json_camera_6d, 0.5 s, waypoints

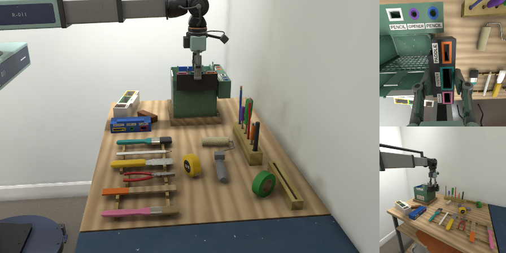R 25 -185 1301, -1 92 40, 10 40 -91, 43. Base. Camera 560, 0 -91 -41
{"arm": {"position": [0.025, -0.185, 1.301], "rotation": [0.995, -0.034, 0.094, 0.100, 0.399, -0.911], "gripper": 0.043}, "base": [0.000, 0.000, 0.000]}

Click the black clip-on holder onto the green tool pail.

{"arm": {"position": [0.025, -0.181, 1.305], "rotation": [0.995, -0.036, 0.094, 0.101, 0.399, -0.911], "gripper": 0.034}, "base": [0.000, 0.000, 0.000]}
